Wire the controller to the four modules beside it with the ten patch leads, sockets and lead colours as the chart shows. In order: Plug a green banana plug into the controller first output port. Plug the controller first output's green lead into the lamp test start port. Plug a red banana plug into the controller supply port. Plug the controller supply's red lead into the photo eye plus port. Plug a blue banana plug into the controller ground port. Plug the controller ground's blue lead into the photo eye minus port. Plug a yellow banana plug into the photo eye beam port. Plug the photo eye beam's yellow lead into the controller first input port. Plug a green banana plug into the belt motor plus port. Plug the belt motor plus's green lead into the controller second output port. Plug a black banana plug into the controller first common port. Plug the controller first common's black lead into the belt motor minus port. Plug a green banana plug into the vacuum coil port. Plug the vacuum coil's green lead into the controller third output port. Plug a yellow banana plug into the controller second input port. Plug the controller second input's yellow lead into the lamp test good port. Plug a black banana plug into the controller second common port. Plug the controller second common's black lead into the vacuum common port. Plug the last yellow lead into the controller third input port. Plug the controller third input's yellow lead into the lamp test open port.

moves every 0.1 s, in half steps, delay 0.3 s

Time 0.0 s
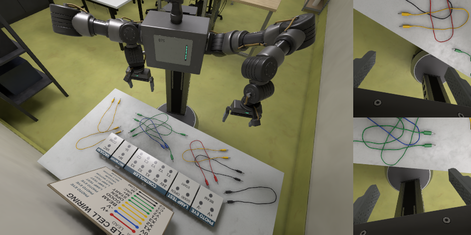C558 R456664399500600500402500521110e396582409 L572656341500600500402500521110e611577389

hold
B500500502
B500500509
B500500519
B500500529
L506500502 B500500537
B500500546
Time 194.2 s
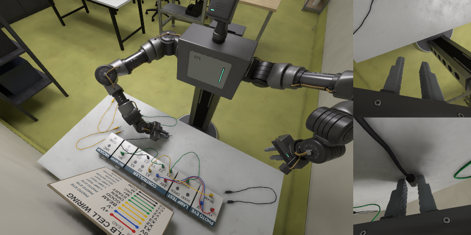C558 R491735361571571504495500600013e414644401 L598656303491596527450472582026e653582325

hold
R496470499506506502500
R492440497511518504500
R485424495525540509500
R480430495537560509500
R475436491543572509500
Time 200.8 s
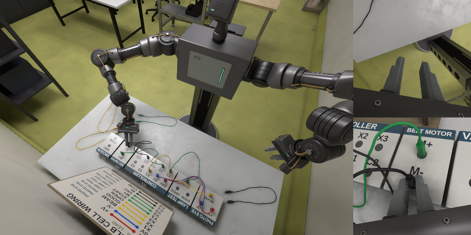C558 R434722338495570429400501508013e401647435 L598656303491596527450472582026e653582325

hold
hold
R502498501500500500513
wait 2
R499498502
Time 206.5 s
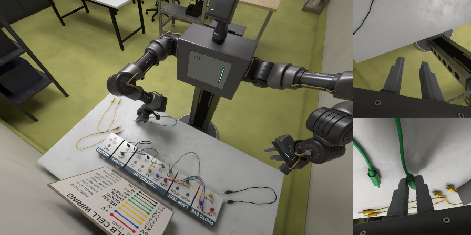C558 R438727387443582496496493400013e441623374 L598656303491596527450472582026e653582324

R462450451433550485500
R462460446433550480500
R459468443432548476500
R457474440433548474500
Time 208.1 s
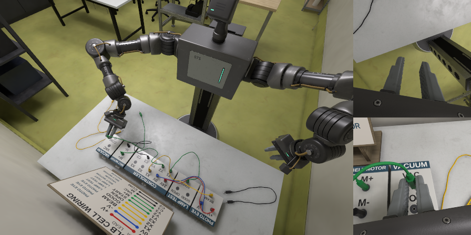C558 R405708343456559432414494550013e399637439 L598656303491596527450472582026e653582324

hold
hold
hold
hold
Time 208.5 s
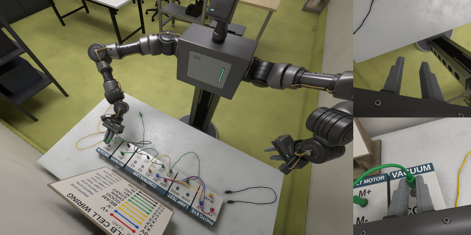C558 R403713340457556429414500552013e399640438 L598656303491596527450472582026e653582324

R503502499
R503502497
hold
hold
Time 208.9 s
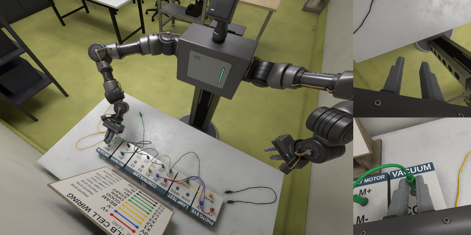C558 R403713340458556429414500551013e399640438 L598656303491596527450472582026e653582324

hold
R500502500
R502506501501500498500
R502510501
R502512501
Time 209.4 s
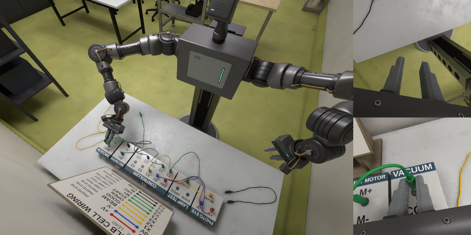C558 R404714340458556429414500551013e399640437 L598656303491596527450472582026e653582324

R500512500
R500512500
R500512500
R500512500
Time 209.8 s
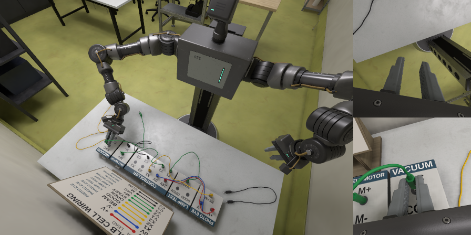C558 R404716340458557429414500551013e400641437 L598656303491596527450472582026e653582324

R502512501
R501514503
R499516502
R499518502
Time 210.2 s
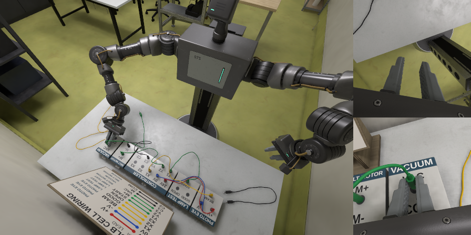C558 R404718339458557429414501551013e400643437 L598656303491596527450472582026e653582324

R499516502
R499518502
R499522502
R499526502
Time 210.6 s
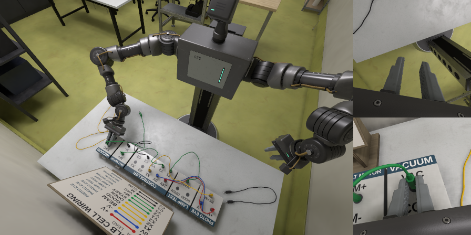C558 R404720339458556429414501551013e400644436 L598656303491596527450472582026e653582324

R499530502
R499528502
R498502499503500499500
hold
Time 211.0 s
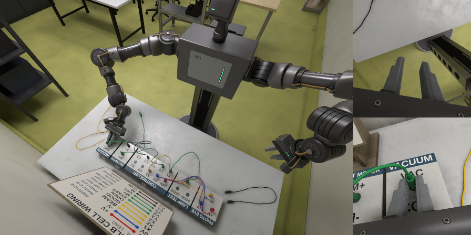C558 R404721339457555428414501552013e400646436 L599656303491596527450472582026e653582324

R500502500
hold
hold
hold
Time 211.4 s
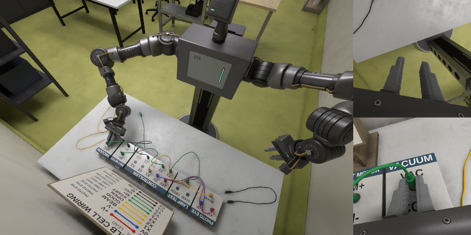C558 R404721339458556429414501552013e400646436 L598656303491596527450472582026e653582324

R501500503503498499500
R501498503
hold
hold
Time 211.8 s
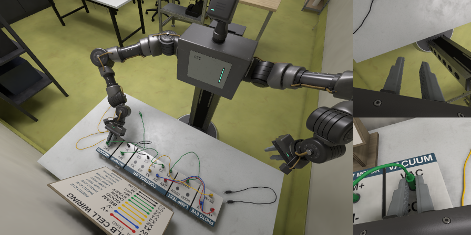C558 R404721339458556429414500551013e400645436 L598656303491596527450472582026e653582324

R501498503502500501513
hold
hold
hold
R501496503
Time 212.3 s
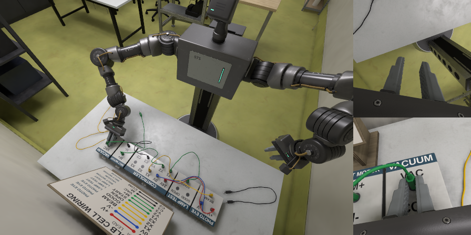C558 R404721340458557429414500551024e400645436 L598656303491596527450472582026e653582324

R510476519
R521452537
R529432550501500498500e488456545
R530420553505498498500e489444543
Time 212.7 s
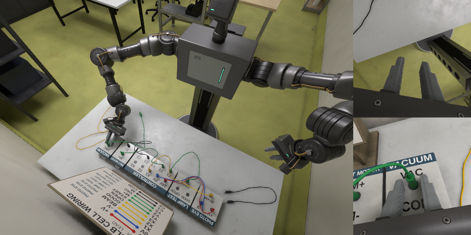C558 R405719341458557429414500551026e400644438 L598656303491596527450472582026e653582324

R527426543515492495500e493434525
R519436536524488492500
R515440537536484487500
R512440544544480484500
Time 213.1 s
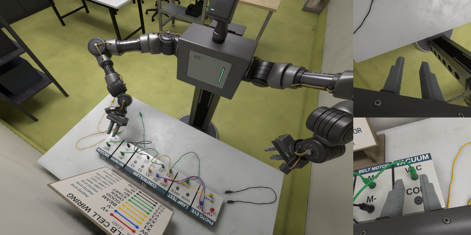C558 R411704351461561431413500548026e398634447 L598656303491596527450472582026e653582324

R512442549548476483500
R512446551549474481500
R512446549548474479500
R512446549547472476500e512442491
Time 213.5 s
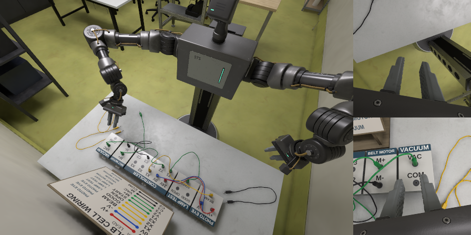C558 R414692359477581445406497535026e398619448 L598656303491596527450472582026e653582324

R516446550545470475500
R517442555543470475500e517440483
R521434560542470472500e522426485
R521428567537472473500e530414487
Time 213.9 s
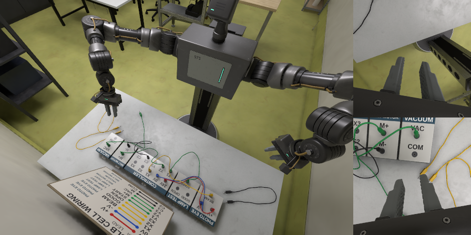C558 R416682370500596471401504515026e400608448 L598656303491596527450472582026e653582324

R522422571532476475500e535410497
R521422573526480480500e535420510
R518428568518486485500e533432522
R516442557e525452530
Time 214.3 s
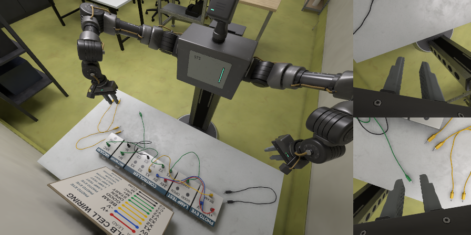C558 R421668383521598498402521499026e406592446 L598656303491596527450472582026e653582324

R510466533506498496500
R504488512
R500498500
hold
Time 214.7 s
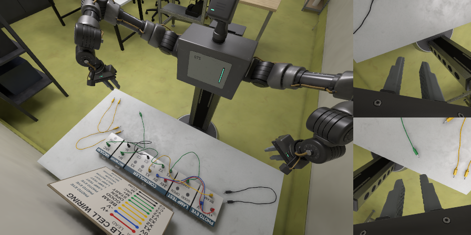C558 R424656394527596507404527495026e410582452 L598656303491596527450472582026e653582324

hold
hold
hold
R499498504
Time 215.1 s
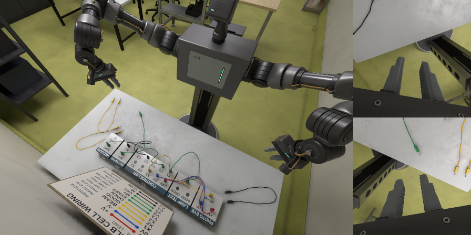C558 R424656394528596508404528495026e411582451 L598656303491596527450472582026e653582324

hold
hold
R502500501
hold
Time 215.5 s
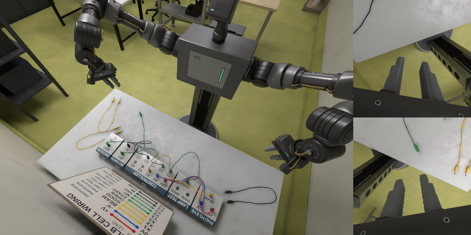C558 R424655395528596508404528495026e411582452 L598656303491596527450472582026e653582324

hold
B500500496
B500500484
B500500467
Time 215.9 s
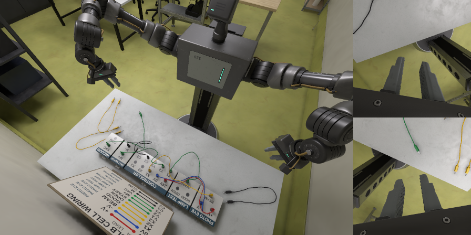C558 R424655395527596508404528495026e411582452 L598656303491596527450472582026e653582324

R497500503 L496500501 B500500451
B500500439
R496502505 L495498502 B500500432
L497498501 B500500429
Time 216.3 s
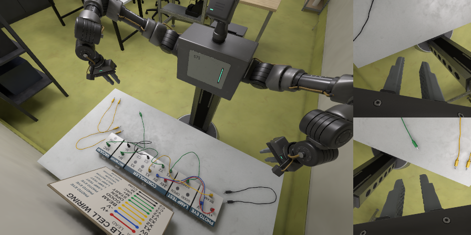C558 R421655406528596506404528503026e412582464 L587656300493596527457472586026e643582317

B500500432
B500500438
B500500450
L503500499 B500500464
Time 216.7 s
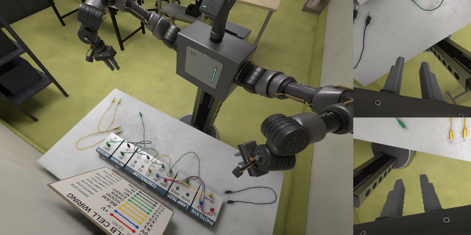C558 R417655435529596500407528522026e420582493 L558656297499596528475472593026e616582302

R501498496 B500500480
L505500498
hold
hold
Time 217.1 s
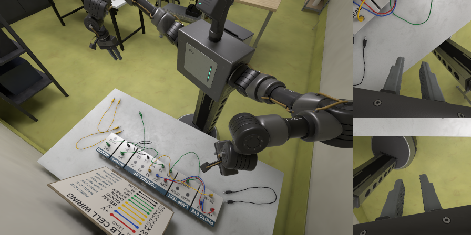C558 R417655451528596496410528533026e427582508 L542656298502596528486472595026e601582296

hold
L499500502
hold
hold
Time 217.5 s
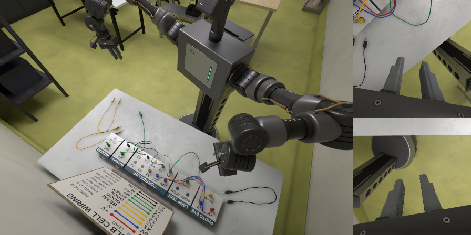C558 R418655450528596496410528533026e427582508 L542656298502596528486472595026e601582296

hold
L482504528501508504500
L458510559500518511500
L438518586498532516500
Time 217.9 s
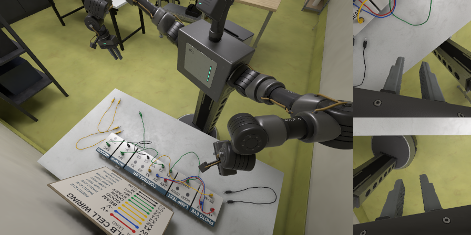C558 R418655450528596496410528533026e427582508 L542656298502596528486472595026e601582296

L431526599498544523500e468504493
L428532602498558531500e463518485
L431536599496566537500e458528481
L436538592494574540500e453526483
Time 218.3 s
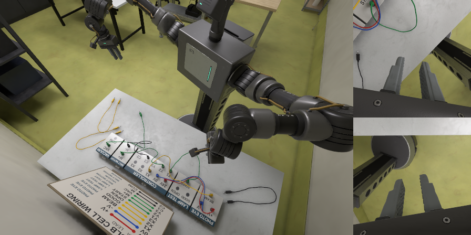C558 R418655450528596496410528533026e427582508 L532660313498596527509473596026e597583295

L441538583492578542500e453516490
L445538578487580544500e450514493
L448536575482580545500e445514493
L451532572480582544500e440516496
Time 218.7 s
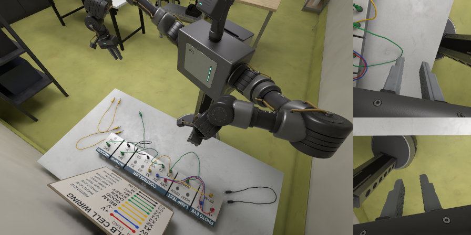C558 R418655450528596497410528533026e427582508 L519667332486595527560486579026e586587292

L452532570478582545500e434516500
L454530564474580544500
L457526563470578542500
L462522554472568537500
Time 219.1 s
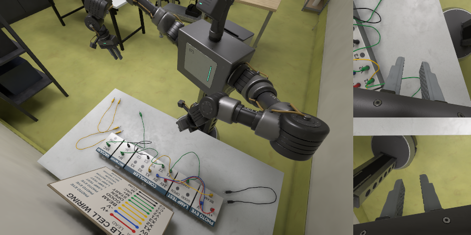C558 R418655450528596496410528533026e427582508 L508675347473593526593518533026e574590292

L468518548476556532500e438482527
L478514539481544523500e443412567
L483510530483534519500e437362613
L482508521483528517500e429366636
